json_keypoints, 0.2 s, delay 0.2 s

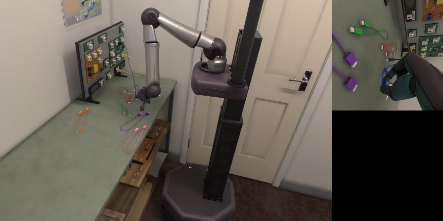R 407 -11 913, -22 -61 -76, 93 -38 3, 1, tips 14 35 125, 16 57 127, 6 45 62, -10 43 56, -22 42 51. Base. Camera 144 1252 1667, 9 -84 -53, -99 -15 7
{"arm": {"points": [433.7, 62.2, 1003.9, 397.2, -7.1, 912.3, 417.0, -15.1, 913.0], "thumb": [14.4, 35.1, 125.1], "index": [15.7, 57.5, 126.6], "middle": [6.3, 45.5, 62.2], "ring": [-9.8, 42.8, 55.7], "little": [-21.9, 41.5, 50.8]}, "base": [0.0, 0.0, 0.000]}

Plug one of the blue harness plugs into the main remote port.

{"arm": {"points": [433.5, 61.9, 1003.8, 397.7, -7.5, 912.1, 416.2, -15.0, 912.8], "thumb": [16.0, 50.3, 120.1], "index": [18.4, 40.4, 120.5], "ring": [-10.0, 43.1, 55.7], "little": [-21.5, 41.8, 51.2]}}
